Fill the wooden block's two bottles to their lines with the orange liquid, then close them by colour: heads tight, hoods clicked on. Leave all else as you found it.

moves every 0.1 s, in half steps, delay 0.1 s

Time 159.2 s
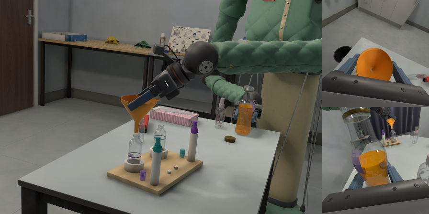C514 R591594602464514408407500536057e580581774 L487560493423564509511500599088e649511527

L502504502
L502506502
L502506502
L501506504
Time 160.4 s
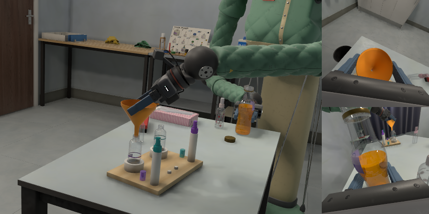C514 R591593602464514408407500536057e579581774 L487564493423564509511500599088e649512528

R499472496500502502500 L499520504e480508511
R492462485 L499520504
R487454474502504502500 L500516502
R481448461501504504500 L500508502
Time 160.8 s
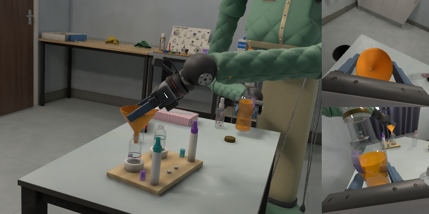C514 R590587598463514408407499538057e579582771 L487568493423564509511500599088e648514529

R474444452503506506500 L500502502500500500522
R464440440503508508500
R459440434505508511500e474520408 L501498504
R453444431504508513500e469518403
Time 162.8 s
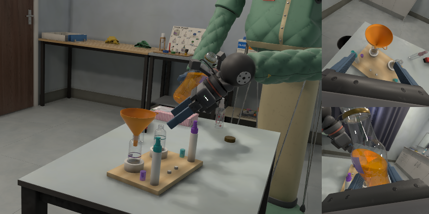C514 R520552533430511430437443554058e544575694 L514568490429569508512500599110e673510521

R409498459514508516500e459464444 L501496504
R406500461516508516500e459462446
R404502463516510516500e461460444
R405508469516510516500e463460448
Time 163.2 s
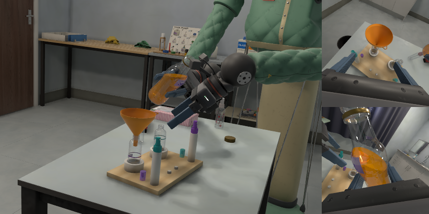C514 R501553524424510436448431550058e536568684 L514568490429570508512500599110e674510521

R403514472516510516500e464460451
R402520476518508517500e468460455
R406524481518508517500e472462456
R413526488516508514500e477464459
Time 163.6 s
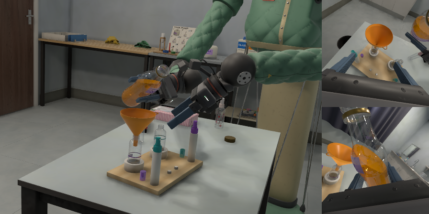C514 R481558518419508442460420544058e529561677 L514568490429570509512500599110e674510521

R422526493514508514500e481468461
R438522497513506510500e487472466
R450520499511504508500
R465512501507504505500
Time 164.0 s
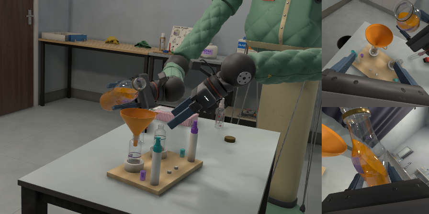C514 R466563516416507446469413538058e525556673 L514568490429570509512500599110e674510521

R479508503503502505500
R492500503502502502500
hold
hold
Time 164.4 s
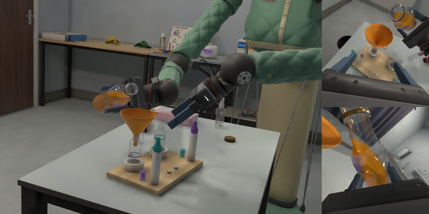C514 R464565516415506448471412537058e525555672 L514568490429570509512500599110e674510521

hold
hold
R499494504
R499494506
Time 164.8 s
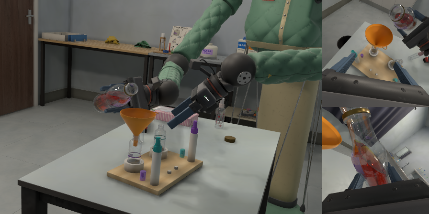C514 R463565516415506448471412537058e525555672 L514568490429570509512500599110e674510521

hold
hold
hold
hold
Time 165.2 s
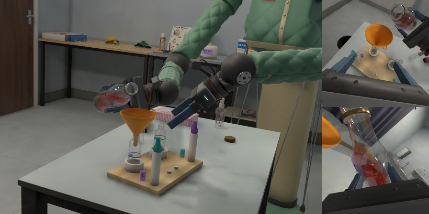C514 R463565517415506448471412537058e525556672 L514568490429570509512500599110e674510521

R499498506505500505500
R497500508511500510500
R495502507513500510500
R497500506513500510500
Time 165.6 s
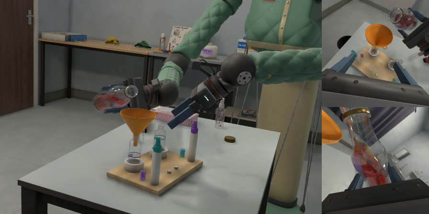C514 R463566517415505448476408531058e524555672 L514568490429570509512500599110e674510521

R499500506511500510500
R499500504511500510500
R499496504509500507500e492486485
R499490504509500505500
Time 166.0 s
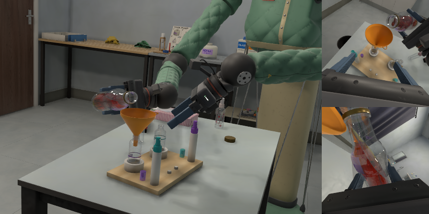C514 R462567518414504449482405524058e522554672 L514568490429570509512500599110e674510521

R499486504507500505500
R499486504507500505500
R499488504505500505500
R499490504503500505500
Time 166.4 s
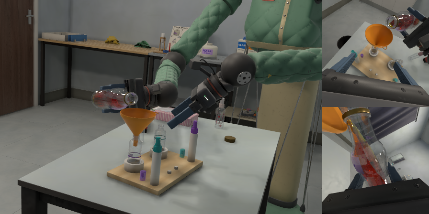C514 R462565518414504449485403519058e521553673 L514568490429570509512500599110e674510521

R499492504
R497494504502500502500
R499494504
hold
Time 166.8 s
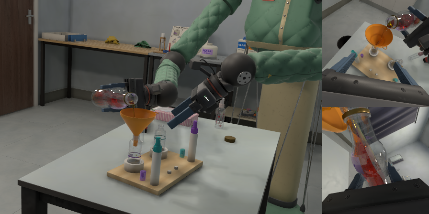C514 R462564518414503449487402517058e521553673 L514568490429570509512500599110e674510521

hold
hold
hold
R500494502
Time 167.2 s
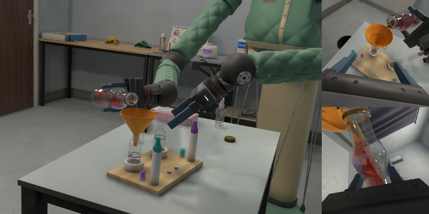C514 R462564518414503449487402517058e521553673 L514568490429570509512500599110e674510521

R500492502502500502500
hold
R499494504
hold
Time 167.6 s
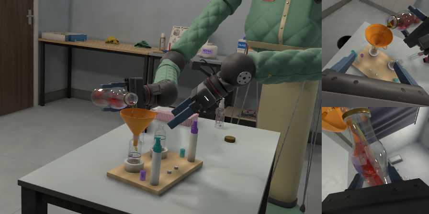C514 R462564518414502449488402516058e520553673 L514568490429570509512500599110e674510521

hold
hold
hold
hold
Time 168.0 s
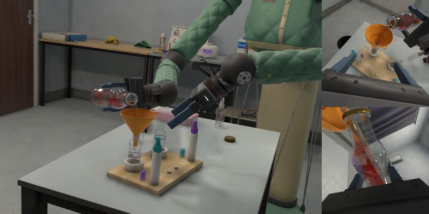C514 R462564518414502449488402516058e520553673 L514568490429570509512500599110e674510521

R499494504502500500500
hold
hold
R502494502
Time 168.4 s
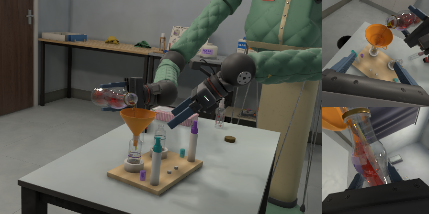C514 R462564518414503449488402515058e520553673 L514568490429570509512500599110e674510521

hold
hold
hold
hold
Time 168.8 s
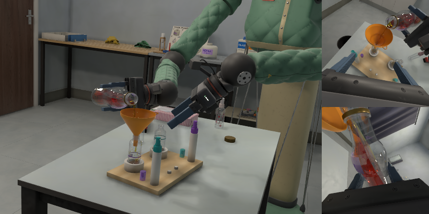C514 R462564518414503449488402515058e520553673 L514568490429570509512500599110e674510521

hold
hold
hold
hold
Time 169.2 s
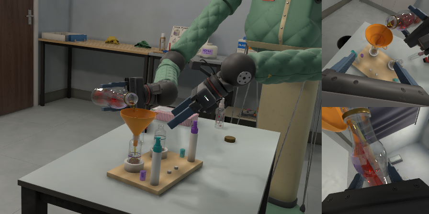C514 R462564518414503449488402515058e520553673 L514568490429570509512500599110e674510521

hold
hold
hold
hold
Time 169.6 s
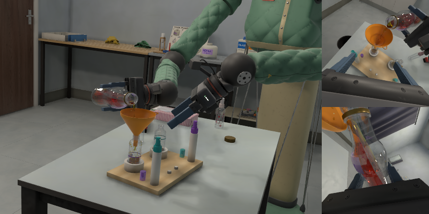C514 R462564518414503449488402515058e520553673 L514568490429570509512500599110e674510521

hold
hold
hold
hold
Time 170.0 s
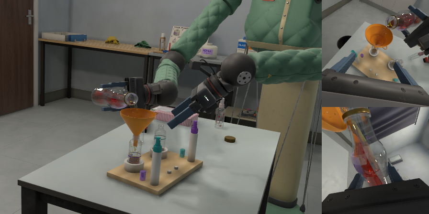C514 R462564518414503449488402515058e520553673 L514568490429570509512500599110e674510521

hold
hold
hold
hold
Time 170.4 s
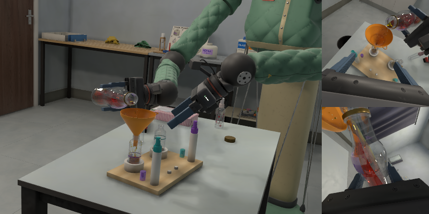C514 R462564518414503449488402515058e520553673 L514568490429570509512500599110e674510521

hold
hold
hold
hold
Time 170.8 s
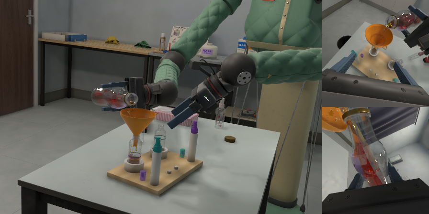C514 R462564518414503449488402515058e520553673 L514568490429570509512500599110e674510521

hold
hold
hold
hold
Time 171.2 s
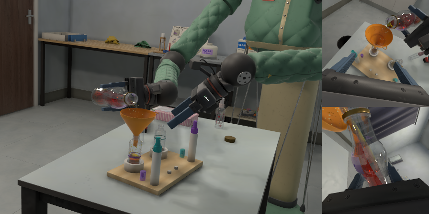C514 R462564518414503449488402515058e520553673 L514568490429570509512500599110e674510521

hold
hold
hold
hold
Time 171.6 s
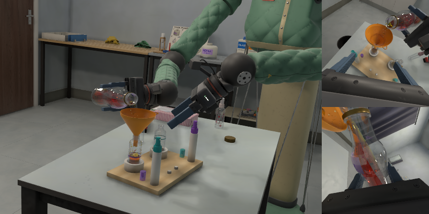C514 R462564518414503449488402515058e520553673 L514568490429570509512500599110e674510521

hold
hold
hold
hold
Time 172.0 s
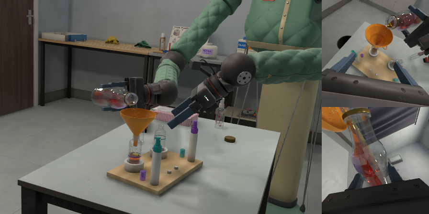C514 R462564518414503449488402515058e520553673 L514568490429570509512500599110e674510521

hold
hold
hold
R500502502495500495500
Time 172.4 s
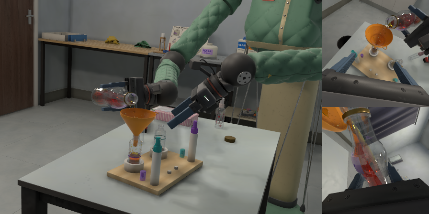C514 R462564518414503449488402515058e520553673 L514568490429570509512500599110e674510521

R500508502487500490500
R502510502485500490500
R504506501487500490500
R504500501489500492500
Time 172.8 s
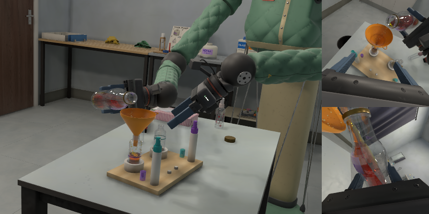C514 R462566518414504449481405524058e522554673 L514568490429570509512500599110e674510521

R504494501491500493500
R502492502493500495500
hold
R500494502498500498500
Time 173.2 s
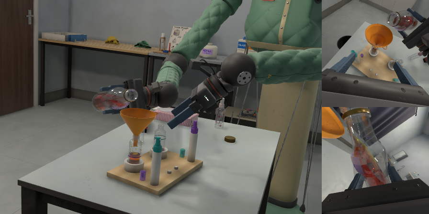C514 R463566518414505449478407529058e524555672 L514568490429570509512500599110e674510521

hold
hold
hold
hold
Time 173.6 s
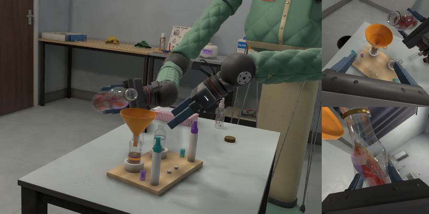C514 R463566517414505448477407529058e524555672 L514568490429570509512500599110e674510521

hold
hold
hold
hold
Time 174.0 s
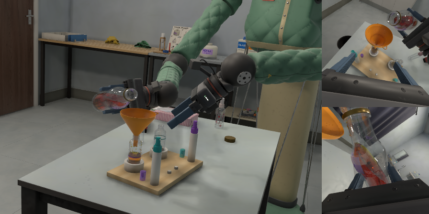C514 R463566517414505448477407529058e524555672 L514568490429570509512500599110e674510521

hold
hold
hold
R501492504 L492496503
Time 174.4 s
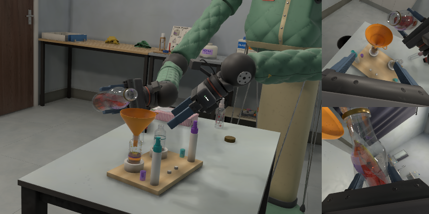C514 R463566517414505448477407529058e524555672 L514568490429570509512500599110e674510521

R501490506 L479498505
R502486514498500500500e494492497 L459498506
R503482525 L444500508500498502500
R507478539498500500500 L434500511
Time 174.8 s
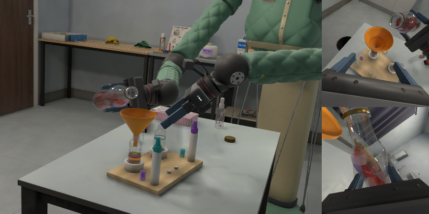C514 R463564520414505448477407529058e522555675 L506569490428569508511500599110e666510523

R509474554496500497500 L432502511500498502500
R513472568 L438498510
R513472579496500497500e486516561 L448498509
R515474583e485514565 L459496506
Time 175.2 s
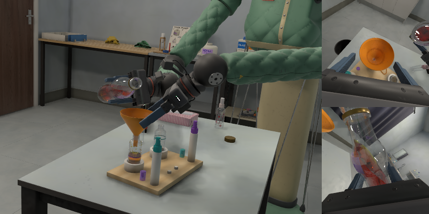C514 R466560532415506448475408531058e520560688 L494570492428569508511499599110e654512526

R513474581496502499500e488512559 L467496506
R513480568e493510550 L477496505
R509484554e495506536 L487496504
R505488537498500500500e497502522 L496496501
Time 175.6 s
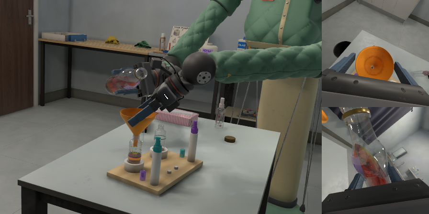C514 R468556546414506449474409533058e518562701 L488570493428569508511500599110e648512528

R505490525
R504494513
hold
hold
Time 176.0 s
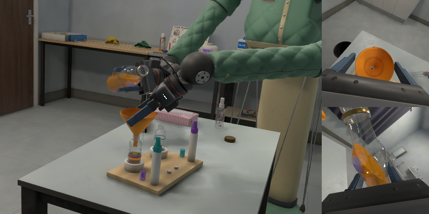C514 R469555550414505448474409533058e518563704 L488570493428569508510500599110e647512528

L502496502500500500476
hold
hold
hold
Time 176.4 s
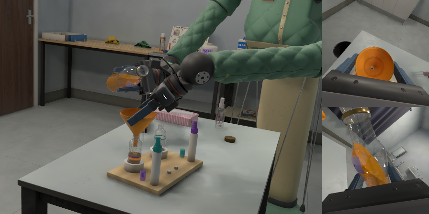C514 R469555549414505449474409533058e518563704 L488570493428569508511499599091e647512528

hold
hold
hold
hold
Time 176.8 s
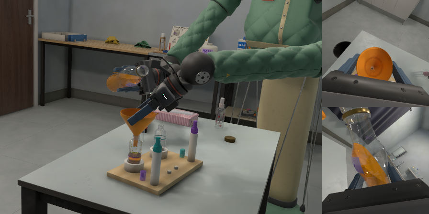C514 R469555549414505448474409533058e518563704 L488570493428569508511500599088e648512528

hold
hold
hold
L502492502
